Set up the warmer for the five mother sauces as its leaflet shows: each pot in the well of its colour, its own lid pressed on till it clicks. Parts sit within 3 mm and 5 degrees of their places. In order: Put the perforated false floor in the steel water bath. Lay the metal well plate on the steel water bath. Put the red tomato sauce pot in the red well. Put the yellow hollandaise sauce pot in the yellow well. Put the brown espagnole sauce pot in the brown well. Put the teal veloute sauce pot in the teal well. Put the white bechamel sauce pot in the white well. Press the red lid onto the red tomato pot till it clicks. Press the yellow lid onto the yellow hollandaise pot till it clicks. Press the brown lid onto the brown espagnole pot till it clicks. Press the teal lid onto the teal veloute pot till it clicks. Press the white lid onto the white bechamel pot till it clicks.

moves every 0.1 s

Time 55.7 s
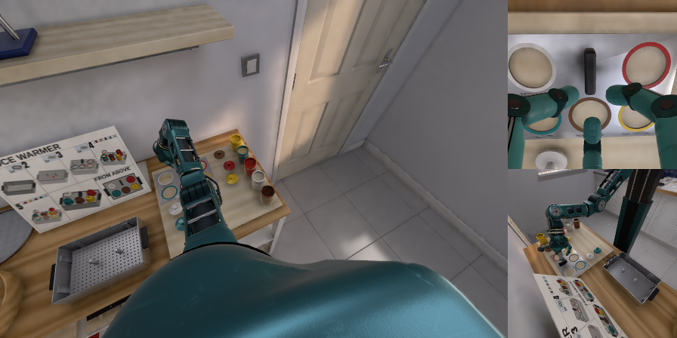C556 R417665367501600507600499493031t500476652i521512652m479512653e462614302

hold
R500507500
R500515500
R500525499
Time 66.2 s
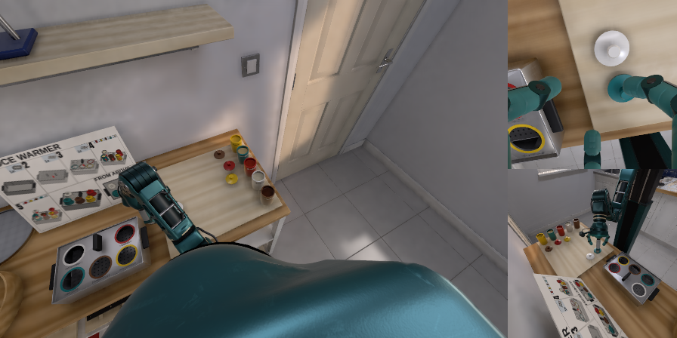C556 R415653316500600504596501472068t500458653i536521652m464521652e464638270

R545499532499506499500
R545499532500506499500
R545499532500506500500
R546500532500506500500
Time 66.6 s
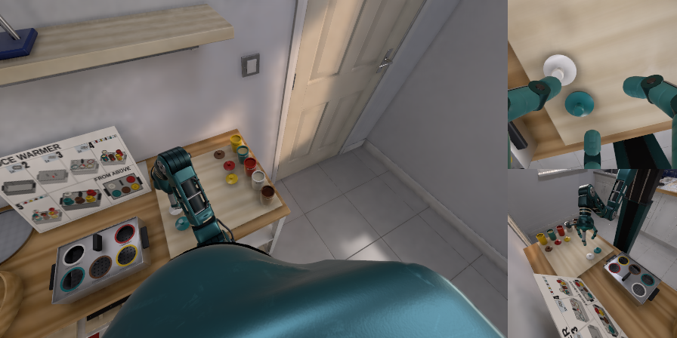C556 R434653329500600503593501463068t500458653i536521652m464521652e472639276

R546500532499505500500
R545500532499505500500
R545500532499506500500
R545500532500506499500
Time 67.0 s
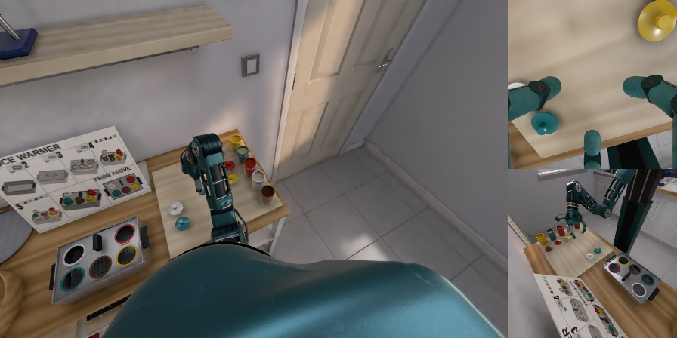C556 R453653342500600501590501456068t500458653i536521652m464521652e480637283

R546500532500506499500
R546500532500506500500
R546500532500506500500
R546500532500506500500
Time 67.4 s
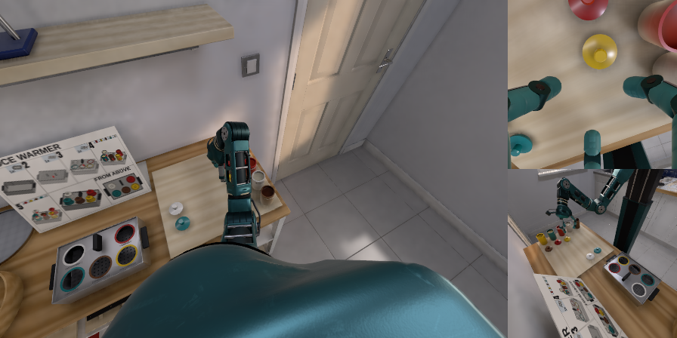C556 R472653356500600501586500448068t500458653i536521652m464521652e489633290

R545500531500506500500
R544501530500505500500
R541501528500505500500
R532500522
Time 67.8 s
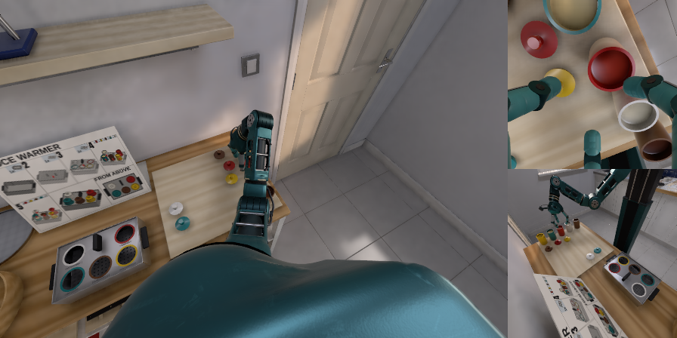C556 R490654368499600500581500442068t500458653i536521652m464521652e498626298

R521500515
R509500507
hold
hold
